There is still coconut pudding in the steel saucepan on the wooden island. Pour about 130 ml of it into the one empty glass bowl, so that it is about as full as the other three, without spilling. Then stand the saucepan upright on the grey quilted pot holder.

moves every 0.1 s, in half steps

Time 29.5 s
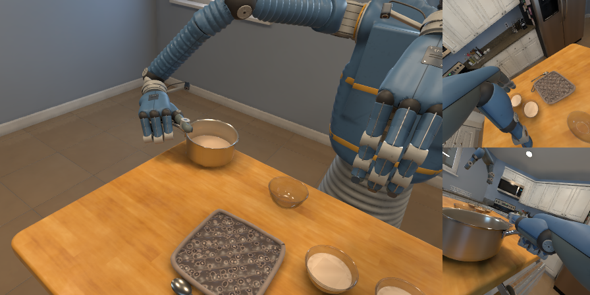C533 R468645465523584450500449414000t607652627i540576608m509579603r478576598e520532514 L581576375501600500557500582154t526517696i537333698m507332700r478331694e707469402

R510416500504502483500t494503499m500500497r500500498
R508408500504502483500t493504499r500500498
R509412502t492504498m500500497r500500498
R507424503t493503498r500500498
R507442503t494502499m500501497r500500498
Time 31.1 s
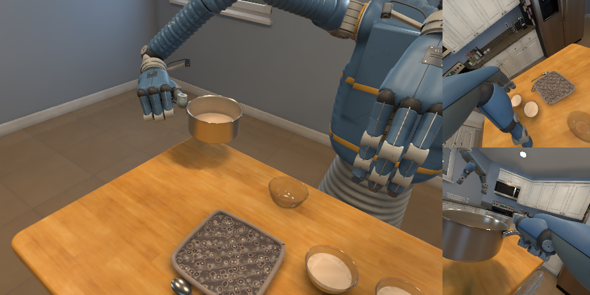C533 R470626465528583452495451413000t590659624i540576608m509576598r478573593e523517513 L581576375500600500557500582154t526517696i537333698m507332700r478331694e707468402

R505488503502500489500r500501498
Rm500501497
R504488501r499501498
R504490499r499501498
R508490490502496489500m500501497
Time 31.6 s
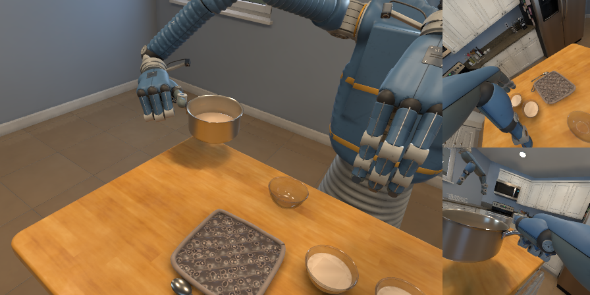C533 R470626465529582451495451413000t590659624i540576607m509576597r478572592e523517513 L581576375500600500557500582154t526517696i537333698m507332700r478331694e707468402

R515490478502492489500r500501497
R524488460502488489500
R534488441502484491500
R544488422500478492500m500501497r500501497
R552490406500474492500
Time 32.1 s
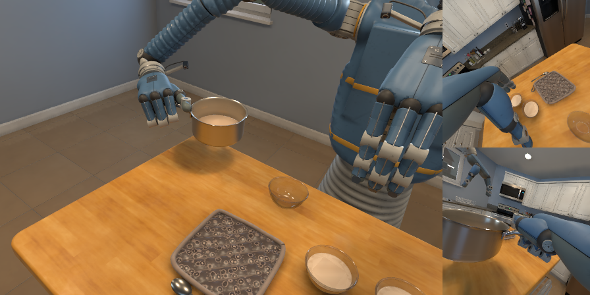C533 R474626456534582454502451413000t590659624i540576607m509575597r478571589e525519509 L581576375500600500557500582154t526517696i537333698m507332700r478331694e707468402

R558490396498470490500
R563488389498468490500r500501497
R567482388498468492500
R568476388497468497500
R565460391495470505500r500501497
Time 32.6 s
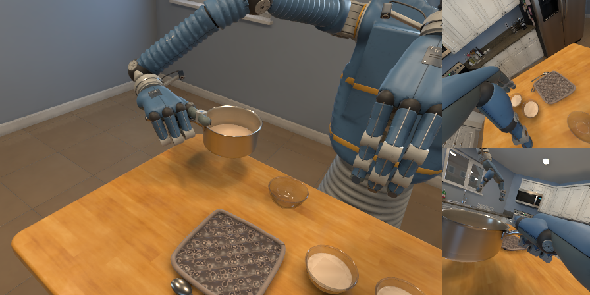C533 R487625434543581461523449417000t590659624i540576607m509575596r478570587e530526497 L581576375500600500557500582154t526517696i537333698m507332700r478331694e707468402

R562444393493470514500
R557428399491472523500
R554420403489474525500r500501498
R556416407488476527500r500501498
R557418411486478528500
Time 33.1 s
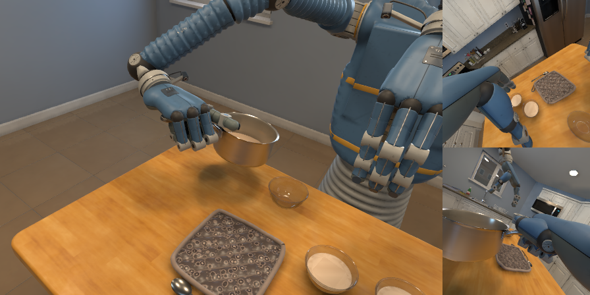C533 R498614412534586461549449430000t590659624i540576607m509575596r478569585e540518486 L581576374501600500557500582154t526517696i537333698m507332700r478331694e707468402

R562416412484480528500i501503495m500501497r500501498
R562416414482482527500t502499500r500501498
R567416417479482525500t507498501
R568420421477484524500t511496502i500503495m500501497r499501498
R571426426474484522500t513495503r499501498
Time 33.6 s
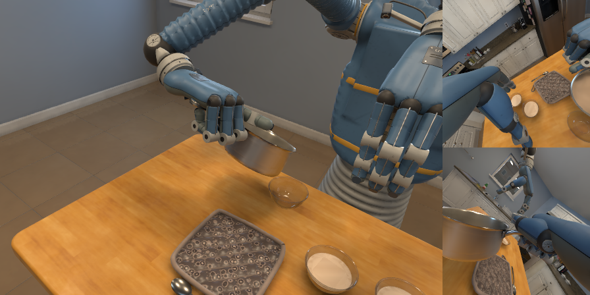C533 R510599393518584449570453447000t597657625i540575606m509575596r478569584e555504478 L581576375501600500557500582154t526517696i537333698m507332700r478331694e706468402

R574430428472484521500t509496502r500501498
R577440433472482519500i501503495m500501497r500501498
R576448437472482519500t501499500r500501498
R569458451473482516500r500501498
R558462466475486516500m500501497r500501498
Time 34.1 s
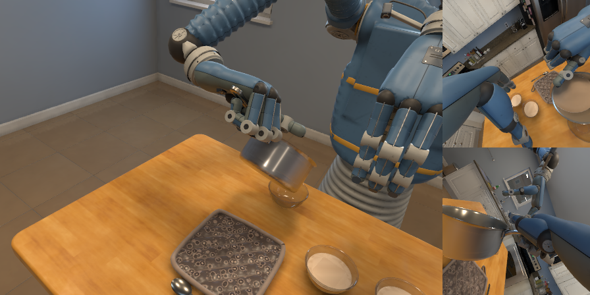C533 R524588378510572431584457467000t606652627i540575605m509575595r478568582e567496474 L581576375501600500557500582154t526517696i537333698m507332700r478331694e706468402

R542468486480490513500r500501498
R529474501484494510500r500501498
R516480509489496507500m500501497r500501498
R510486510495498503500i500502496
R508488506r500501498
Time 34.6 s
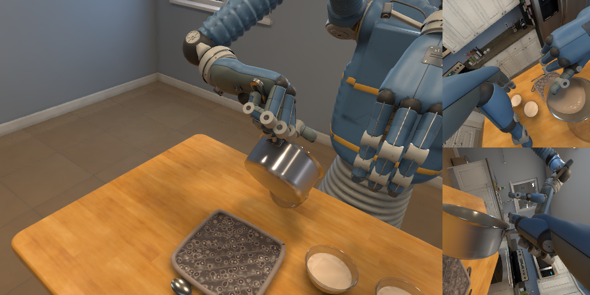C533 R530584376506560420590462477000t607652627i541575605m509574595r478568581e571491475 L581576375500600500557500582154t526517696i537333698m507332700r478331694e706468402

Rm500501497
R507490503508498498500i500502496r500501498
R505490503510498500500
hold
R505490505510500500500i500502496r500501498
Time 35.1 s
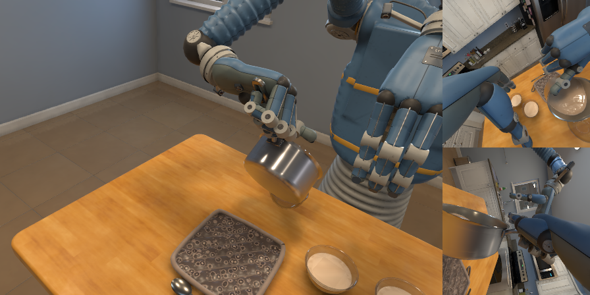C533 R530584376505560420590463478000t607652627i540575604m509574594r478567580e571491474 L581576375500600500557500582154t526517696i537333698m507332700r478331694e706468402

Rm500501497
hold
R505492503508500498500
Ri500502496
hold
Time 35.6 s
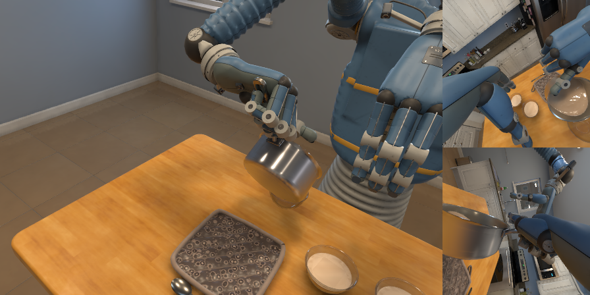C533 R530584376504561421591464478000t607652627i540575604m509574594r478567580e572490474 L581576375500600500557500582154t526517696i537333698m507332700r478331694e706468402

R503490503
hold
hold
hold
hold
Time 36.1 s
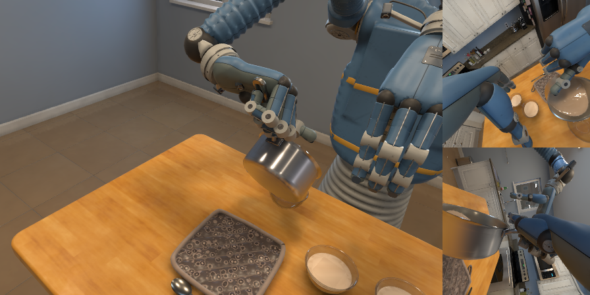C533 R530584376504561421591465478000t607652627i540575604m509574594r478567580e572490474 L581576375500600500557500582154t526517696i537333698m507332700r478331694e706468402

hold
hold
hold
hold
hold
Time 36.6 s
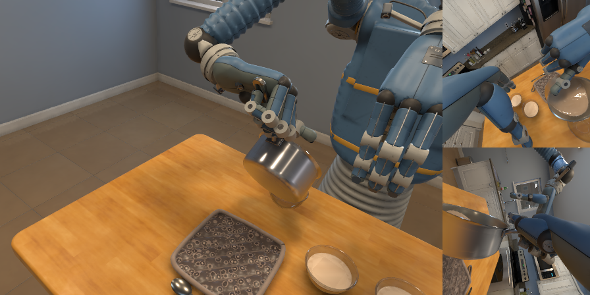C533 R530584376504561421591465478000t607652627i540575604m509574594r478567580e572490474 L581576375500600500557500582154t526517696i537333698m507332700r478331694e706468402

R510488506504500499500
R514486509500498502500
R524480513497496505500
R528478516494492508500
R537476520488488511500
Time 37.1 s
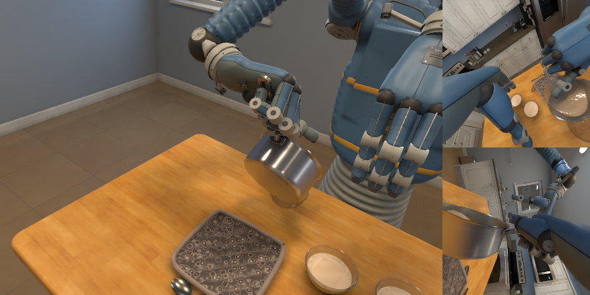C533 R532582377503557418592467481000t607652627i540575604m509574594r478567580e574488475 L581576375501600500557500582154t526517696i537333698m507332700r478331694e706468402

R543474525484484512500i501502496
R550474531479482515500
R554476539477482518500
R558476546475482518500e485484522
R559478550473482518500i500502496e476480530
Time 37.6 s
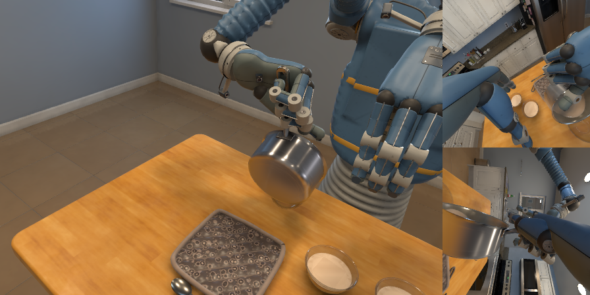C533 R540578382505542410597477494000t607652626i541575604m509574594r478567580e577483477 L581576375501600500557500582154t526517696i537333698m507332700r478331694e706468402

R556482555475482518500m500501497e472484531
R550482556475482516500i500502496e468490530
R547484553479484515500e463492533
R540484548480486513500e460494532
R535484543484486512500e459496534
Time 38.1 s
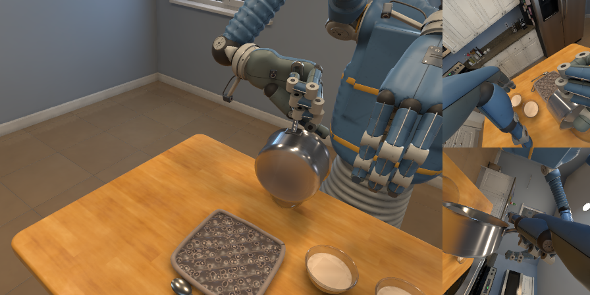C533 R551575394510521403599491508000t608651626i540575603m509574593r478567580e572477485 L581576375500600500557500582154t526517696i537333698m507332700r478331694e706469402

R529484538488488509500m500501497e455498535
R523486530491490506500e461502527
R518488523495492505500i500501496e473508515
R511488514e486512501
Rm500501497e492512494
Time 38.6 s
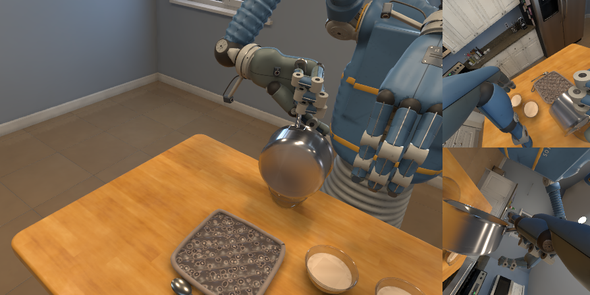C533 R555573400515512402599497514000t609651626i540575602m509573593r478567580e567475492 L581576375500600500558500582154t526517696i537333698m507332700r478331694e706469402

hold
R504492501502500501500r500501498
hold
R504492501501500504500
hold
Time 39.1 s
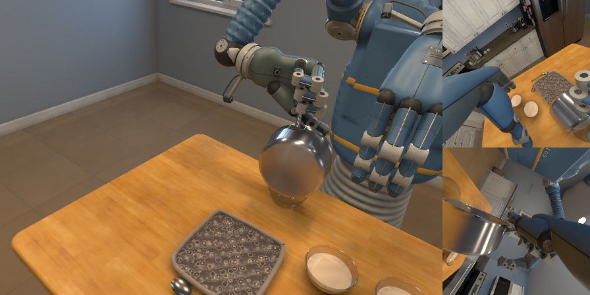C533 R555573400515512402599497515000t609651626i540575602m509573593r478567580e567474492 L581576375500600500557500582154t526517696i537333698m507332700r478331694e706469402

hold
R504492501500500502500
hold
R503494503
hold
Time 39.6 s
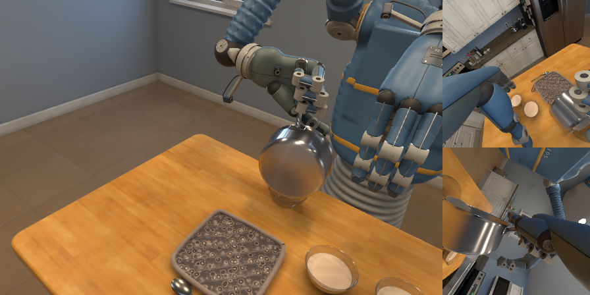C533 R555572400515511402599498515000t609651626i540575601m509573592r478567580e567475492 L581576375500600500557500582154t526517696i537333698m507332700r478331694e706469402

Rm500501497
R504492501501500504500
hold
hold
hold
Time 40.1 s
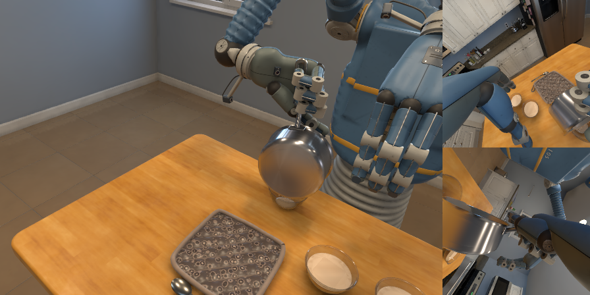C533 R555572400515510402599499515000t609651626i540575601m508573592r478567580e567474492 L581576375500600500557500582154t526517696i537333698m507332700r478331694e706469402

hold
hold
hold
hold
R506492507500500502500
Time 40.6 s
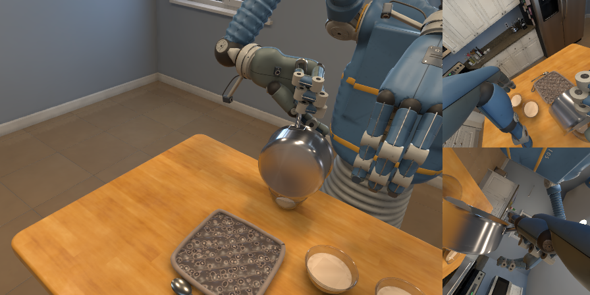C533 R555572400515510402599499515000t609651626i540575601m508573592r478567580e567474492 L581576375500600500557500582154t526517696i537333698m507332700r478331694e706469402

R511490514497498503500
R516490523491496506500
R520488532488494509500e471508517
R521490538486492509500e456508533
R522488542484492510500e454510533
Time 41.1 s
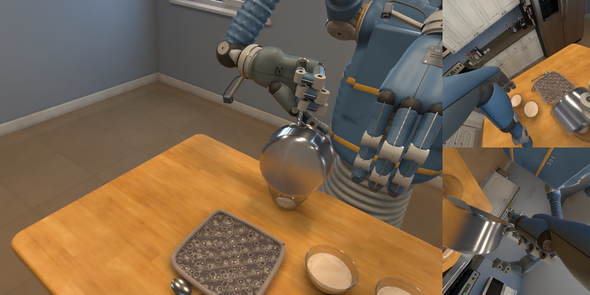C533 R558571404517503402598504517000t609651626i540575601m508573592r478567580e564474496 L581576375500600500557500582154t526517696i537333698m507332700r478331694e706469402

R522490540486492509500
R520490534488492509500
R518492525490492509500
R512494518493494506500
R509494510i500500497
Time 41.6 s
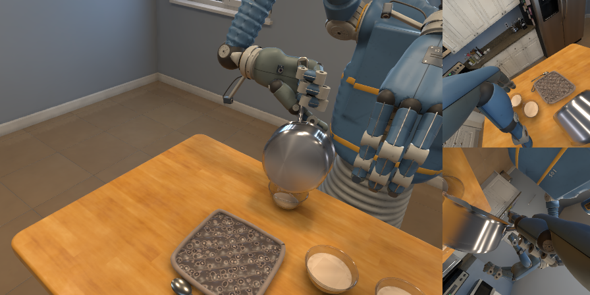C533 R561571411522494403597510521000t609651626i540576601m508573592r478567580e559474500 L581576375500600500557500582154t526517696i537333698m507332700r478331694e706469402

hold
Rm501501497
R504492501499498502500
Ri500500497
Rm500501497
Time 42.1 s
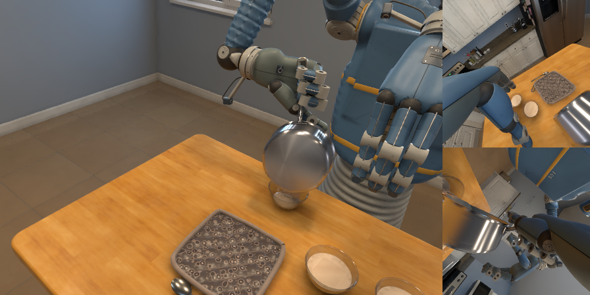C533 R561571412523493403597510522000t609651626i540575600m509573592r478567580e559474500 L581576375500600500557500582154t526517696i537333698m507332700r478331694e706469402

hold
hold
Ri500501497r500502498
Rm500501497
hold
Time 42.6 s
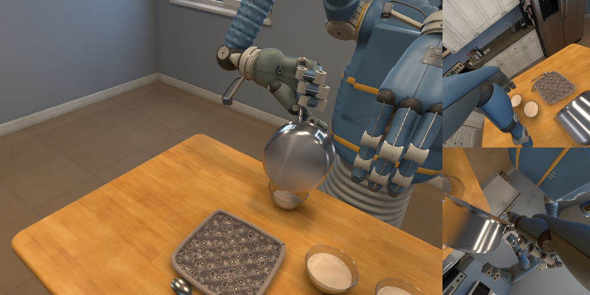C533 R561571411523493403597510522000t609651626i540575600m509573591r478567580e559474500 L581576375500600500557500582154t526517696i537333698m507332700r478331694e706469402

hold
hold
hold
hold
hold
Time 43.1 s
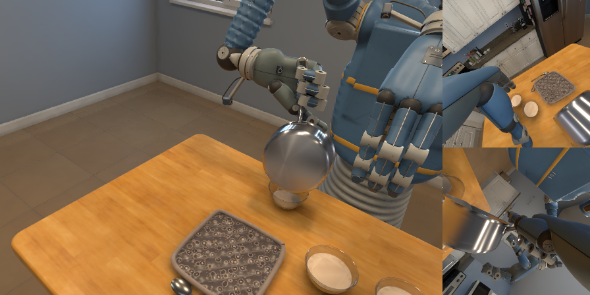C533 R561571411523493403597510522000t609651626i540575599m509573591r478567580e559474500 L581576375500600500557500582154t526517696i537333698m507332700r478331694e706469402

hold
hold
hold
hold
hold
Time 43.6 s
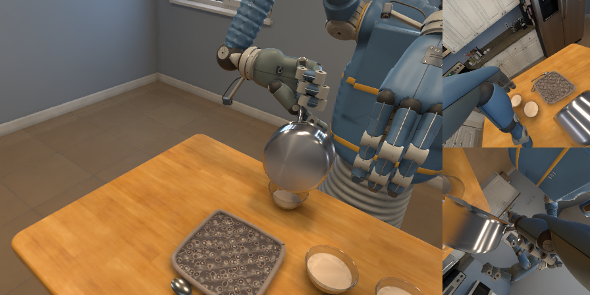C533 R561571411523493403597510522000t609651626i540575599m509573591r478567580e559474500 L581576375500600500557500582154t526517696i537333698m507332700r478331694e706469402

hold
hold
hold
hold
hold
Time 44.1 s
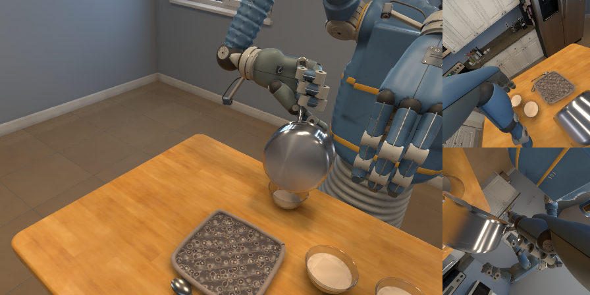C533 R561571411523493403597510522000t609651626i540575599m509573591r478567580e559474500 L581576375500600500557500582154t526517696i537333698m507332700r478331694e706469402

hold
hold
hold
Rm500501497
hold
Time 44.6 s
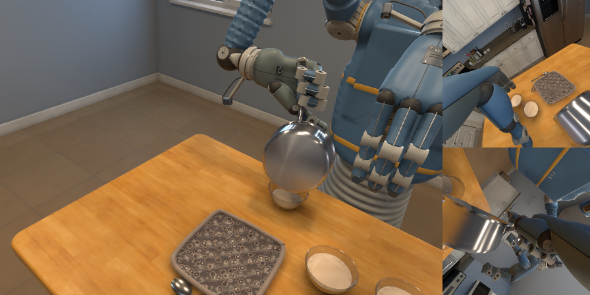C533 R561571411523493403597510522000t609651626i540575599m509573591r478567580e559474500 L581576375500600500557500582154t526517696i537333698m507332700r478331694e706469402

hold
hold
hold
hold
hold
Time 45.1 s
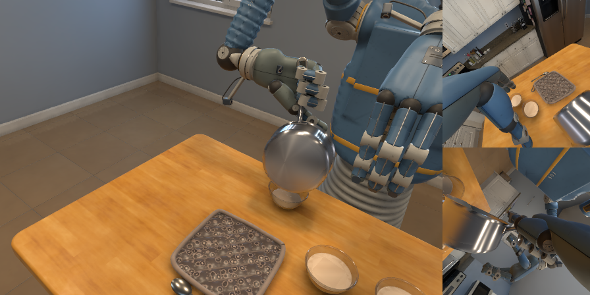C533 R561571411523493403597510522000t609651626i540575599m509573591r478567580e559474500 L581576375500600500557500582154t526517696i537333698m507332700r478331694e706469402

hold
hold
hold
hold
hold
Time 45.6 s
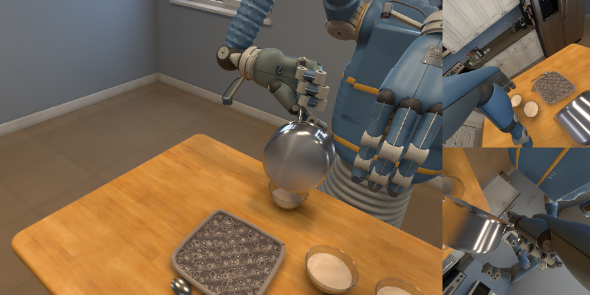C533 R561571411523493403597510522000t609651626i540575599m509573591r478567580e559474500 L581576375500600500557500582154t526517696i537333698m507332700r478331694e706469402

hold
hold
hold
hold
hold
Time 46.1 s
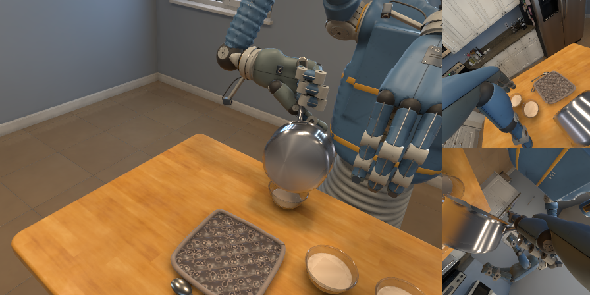C533 R561571411523493403597510522000t609651626i540575599m509573591r478567580e559474500 L581576375500600500557500582154t526517696i537333698m507332700r478331694e706469402

hold
hold
hold
hold
hold
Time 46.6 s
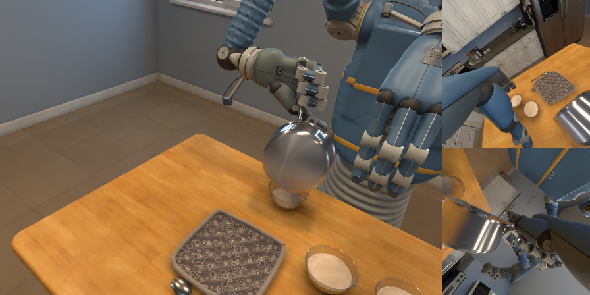C533 R561571411523493403597510522000t609651626i540575599m509573591r478567580e559474500 L581576375500600500557500582154t526517696i537333698m507332700r478331694e706469402

hold
hold
R505494503499502504500
R506494509497500505500e484512504
R510494516493498506500e471514517
